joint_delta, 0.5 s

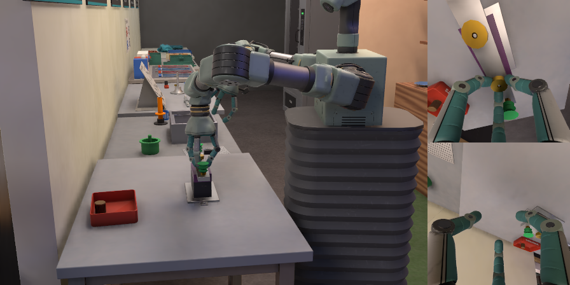R joints 96 43 -83 132 -139 111 132, 458 -154 210, 40 6 -91, -16 99 -1, 70, tips 0 -43 146, 37 21 147, -37 21 147. L joints 107 27 -116 104 -107 90 -113, 478 143 116, -2 10 -99, -93 -37 -1, 23, tips 0 20 146, 14 -13 146, -17 -10 147. Torso joints 387. Base. Camera 311 1575 579, 9 -96 -27, -100 -9 -1

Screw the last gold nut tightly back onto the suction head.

R500500500501500501501499t500500501i501501500m500500500 L507499491504507491392486t499484492i488524487m526507485 B500500500
